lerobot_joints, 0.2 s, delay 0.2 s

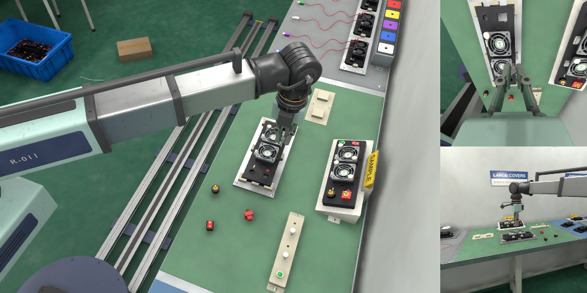R joints 50 93 126 126 1 -92 130, 509 -544 96, 2 1 -100, 0 -100 -1, 10. Torso joints 601. Base. Camera -75 -612 796, 56 23 -79, 37 -93 0
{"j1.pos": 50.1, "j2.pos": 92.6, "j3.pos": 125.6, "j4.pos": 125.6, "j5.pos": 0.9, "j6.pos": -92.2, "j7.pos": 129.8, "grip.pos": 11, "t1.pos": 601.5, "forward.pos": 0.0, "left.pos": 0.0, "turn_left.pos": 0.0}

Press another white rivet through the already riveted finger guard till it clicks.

{"j1.pos": 48.6, "j2.pos": 92.2, "j3.pos": 127.7, "j4.pos": 127.7, "j5.pos": 1.2, "j6.pos": -91.7, "j7.pos": 131.3, "grip.pos": 0, "t1.pos": 601.5, "forward.pos": 0.3, "left.pos": 0.0, "turn_left.pos": 0.0}
